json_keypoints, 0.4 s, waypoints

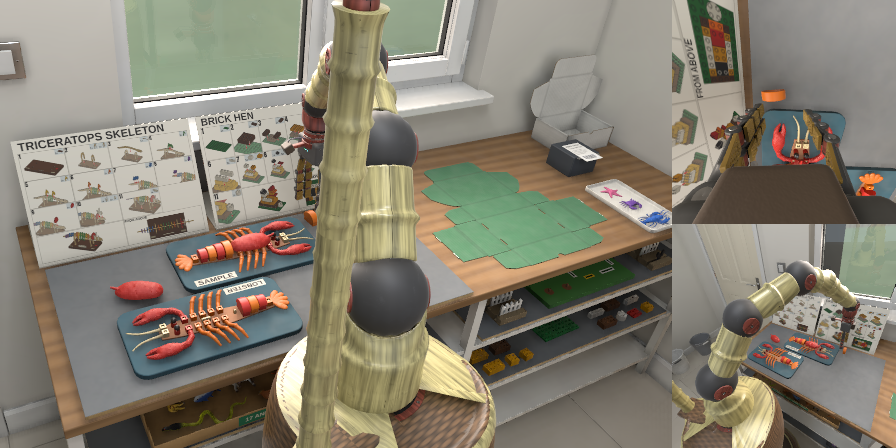R 624 -402 105, 0 1 -100, -99 16 0, 64. Base. Camera -407 604 1000, 56 -61 -56, -69 -72 9
{"arm": {"points": [624.4, -402.8, 224.9, 665.2, -408.7, 104.7, 582.8, -395.0, 105.1]}, "base": [0.0, 0.0, 0.000]}

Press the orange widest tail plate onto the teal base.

{"arm": {"points": [639.3, -432.4, 203.9, 681.2, -437.9, 84.1, 598.5, -426.3, 83.7]}, "base": [0.2, 0.1, 0.000]}
